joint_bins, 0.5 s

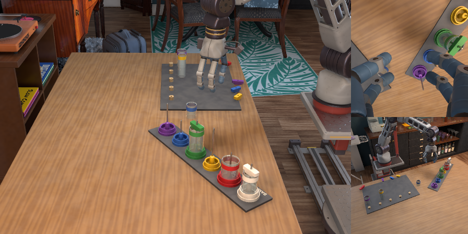R joints -31 27 80 -1 72 -33, 822 310 199, 2 0 -100, 44 90 1, 53, tips 18 -35 146, 18 34 147, -18 34 146, -18 -34 146. Torso joints 344. Base. Camera 943 1577 772, -1 -88 -48, -100 0 1

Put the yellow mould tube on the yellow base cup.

169 113 152 129 119 87 108 128 128 128 128 128 128 128 128 128 128 128 128 128 128 128 128
